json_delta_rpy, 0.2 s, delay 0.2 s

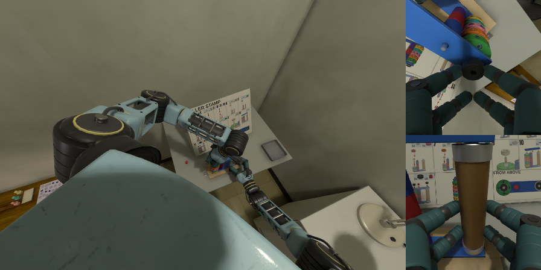R 435 84 71, 50 85 -14, 86 -50 0, 25, tips 19 -21 129, 19 20 130, -19 19 129, -19 -19 130. L 329 166 186, -5 32 -95, -99 -16 0, 21, tips 19 18 131, 19 -19 131, -19 -9 128, -19 8 128. Base. Head 39 58. Camera 106 44 786, 41 34 -85, 63 -77 0

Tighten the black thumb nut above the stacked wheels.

{"right": {"grip": 0.09}, "left": {"position": {"x": 5.4, "y": -4.3, "z": 0.7}, "rotation": {"roll": -0.1, "pitch": 0.0, "yaw": -24.7}, "grip": 0.07, "thumb": {"thumb_x": 0.0, "thumb_y": 1.3, "thumb_z": 0.1}, "index": {"index_x": 0.0, "index_y": -1.1, "index_z": 0.5}, "middle": {"middle_x": 0.0, "middle_y": -1.0, "middle_z": 0.1}}}
